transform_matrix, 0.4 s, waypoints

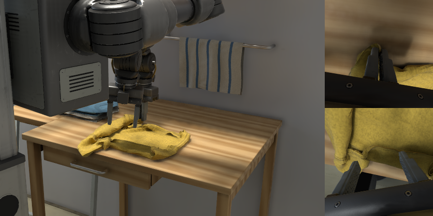R 362 -3 84, -2 9 -100, 56 -82 -9, 70. L 557 78 32, 0 0 -100, 6 -100 0, 5. Base. Camera -528 -834 524, 76 57 -31, 61 -79 3
right matrix: 0.828 0.560 -0.024 0.362 0.560 -0.824 0.087 -0.003 0.029 -0.085 -0.996 0.084; gripper: 0.070
left matrix: 0.998 0.059 0.001 0.557 0.059 -0.998 0.003 0.078 0.001 -0.003 -1.000 0.032; gripper: 0.005
base: 0.000 0.000 0.000

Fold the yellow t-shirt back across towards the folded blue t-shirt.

right matrix: 0.621 0.783 -0.030 0.392 0.783 -0.619 0.052 -0.037 0.022 -0.055 -0.998 0.082; gripper: 0.086
left matrix: 0.998 0.058 0.001 0.557 0.058 -0.998 0.003 0.079 0.001 -0.003 -1.000 0.032; gripper: 0.007
